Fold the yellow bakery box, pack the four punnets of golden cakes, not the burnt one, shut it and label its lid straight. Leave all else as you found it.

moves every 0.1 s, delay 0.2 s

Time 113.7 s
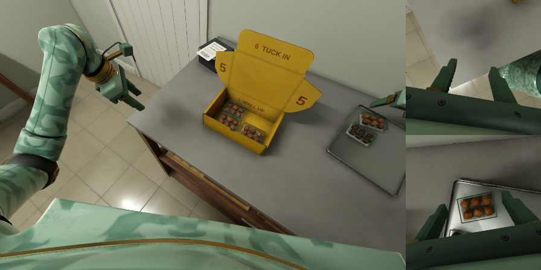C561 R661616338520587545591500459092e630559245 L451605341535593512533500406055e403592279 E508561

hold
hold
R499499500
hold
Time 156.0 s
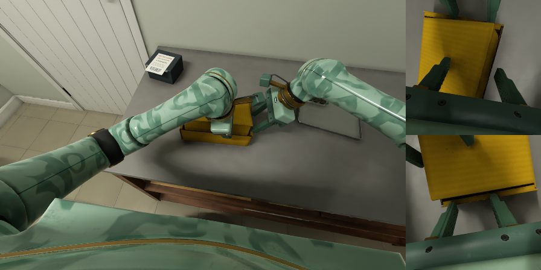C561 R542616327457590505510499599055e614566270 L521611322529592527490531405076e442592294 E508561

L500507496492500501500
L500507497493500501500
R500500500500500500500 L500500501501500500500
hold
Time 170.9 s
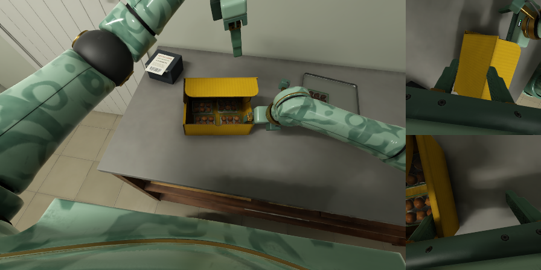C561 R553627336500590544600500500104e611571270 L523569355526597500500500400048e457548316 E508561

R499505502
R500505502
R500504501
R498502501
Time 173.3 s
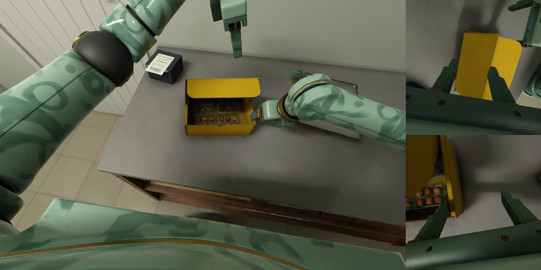C561 R555612331491590543598500519080e619562266 L523570354526597501500501400051e456550316 E508561

R497495506500462499500 L500509486502500500500e495514497
R493497506499462499491 L500509486e495514497
R491498506499462500500 L500509486501500500500e495512497
R489500506500462500494 L499510487501500500504
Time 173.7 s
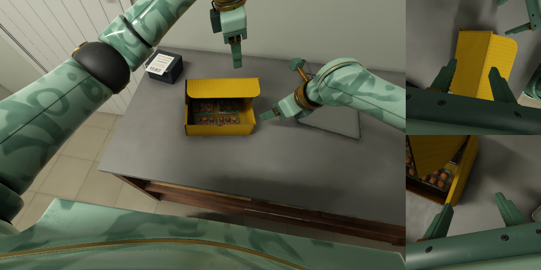C561 R555610334471590532574500567063e621559265 L523574348526597503500503400055e453556315 E508561

R486501506500461499500 L500511488501500500500
R483503505500462499500 L500513490501500500500
R481509505501469499500 L500514494
R480515504501477500500 L500514496
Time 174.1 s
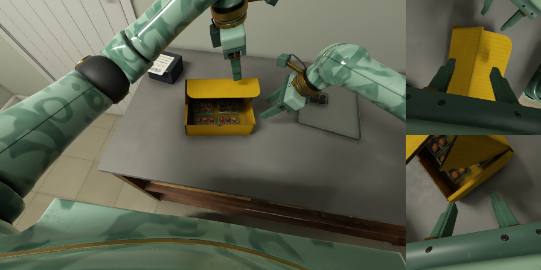C561 R551610336460590514535500594057e616559271 L523578344526597504500505400059e451560315 E508561

R486512502500487500500 L500509498
R495504500500496500497 L500503499
R500500499501500500497
hold
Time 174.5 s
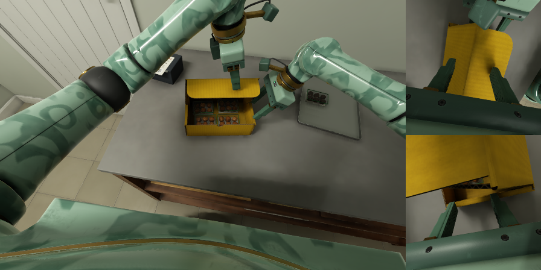C561 R544615338457590499500500600055e607562279 L523584342526596505500505400059e451564313 E508561

hold
hold
R503502500500499499500
R505505500
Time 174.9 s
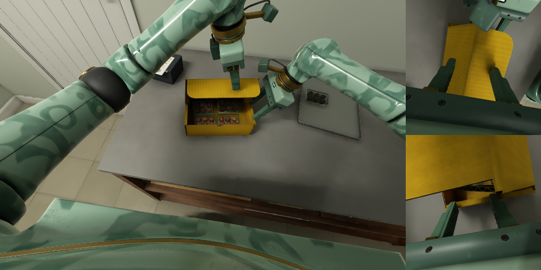C561 R544615338457590500500500600054e607563278 L523584342526597505500505400059e451564313 E508561

R503508499 L501501498
R501509499 L502504497
R501507499 L503508497499499500500
L504513498497499500503
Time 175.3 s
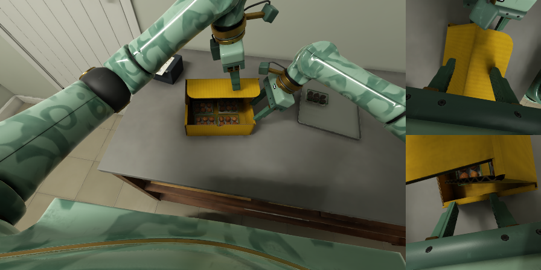C561 R545617338458591500499500600054e607563278 L524584342526596505500505400059e451564313 E508561

L503517500496499500500
L501519501497500500496e504513494
L500519501498500500500e503515493
L500518501
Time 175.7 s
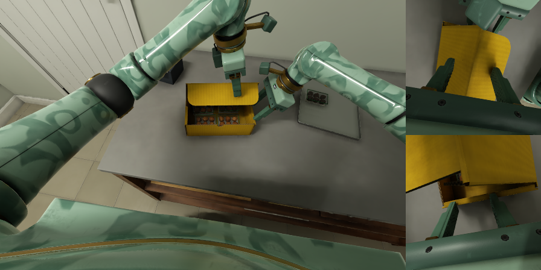C561 R545617338457590500499500600054e607564278 L525590341526597501501501400060e452567312 E508561

R500507499500500499500 L500511501
L500505501
hold
hold
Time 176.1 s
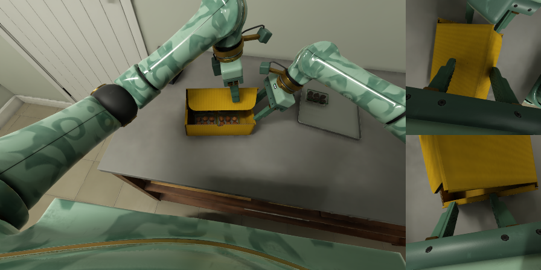C561 R545617338457590500499500600054e607564278 L525595341526597499501499400059e453571309 E508561

R500508499 L500504499507500500500
R500509499 L500509497514500500503
L500514495517500500500
L500517496516500501503
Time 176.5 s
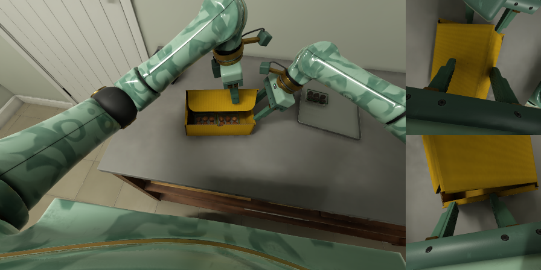C561 R545617338457590500499500600054e607564278 L525597340526596505501505400059e452573309 E508561

L500520497515500501500
L500522497515500500490
L500520495513500500500
L500516494509500500500
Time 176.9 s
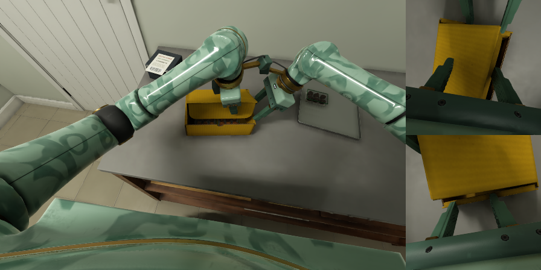C561 R545617338456590500499500600054e607564279 L525604338525593526501527404065e449581304 E508561

R501509499 L500510496
L500503499502500500500
L500501501
hold
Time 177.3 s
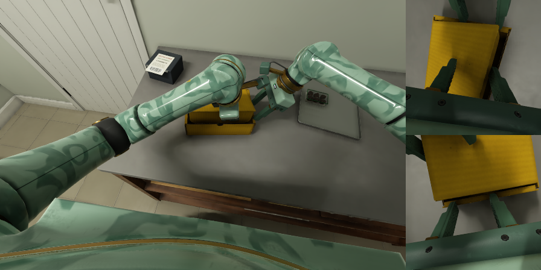C561 R545617339456590500499499600054e607564278 L525609335526590536501537407056e446587299 E508561

hold
hold
L500501501499499500506
L500502498498499500500
L500503496497500500500
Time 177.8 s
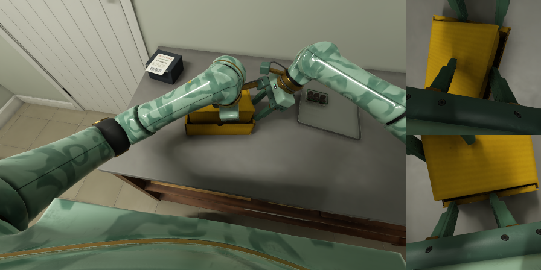C561 R545617339456590500499499600054e607564278 L525609335526590536501537407057e446588299 E508561

L500504495497500500500
L500503495497500500500
L500503494496500500514
L501504494494500500500
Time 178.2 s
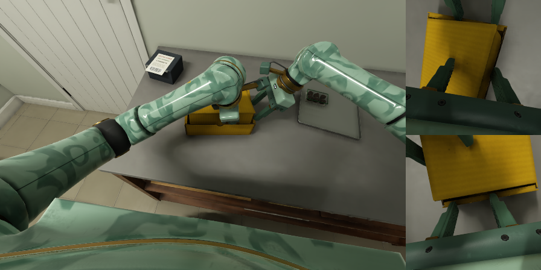C561 R545617338456590500499499600054e607564278 L525611333525591532502533406062e446588298 E508561

L501504495493500500500
L501505494492500500500
L501506495492500500500
L500506497493500500500
